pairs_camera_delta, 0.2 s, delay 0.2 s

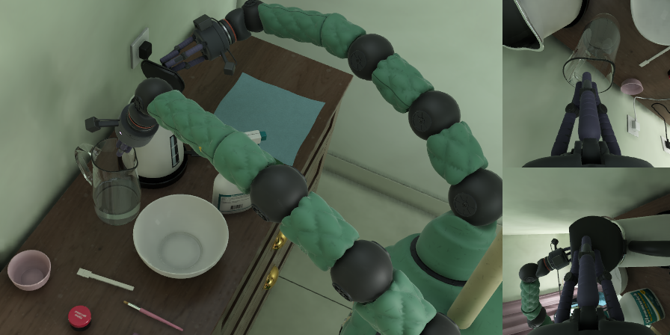R -194 -243 1755, -83 52 -21, -26 -3 97, 22. L -286 -43 1656, -40 39 83, 55 83 -12, 11. Camera 2338, 10 -61 -78

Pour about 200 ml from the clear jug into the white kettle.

R: position x=+2 y=-4 z=+6 rotation rx=-4.0 ry=-1.9 rz=+1.0 grip=-22 | L: position x=-3 y=+8 z=+3 rotation rx=-7.3 ry=+1.4 rz=+12.2
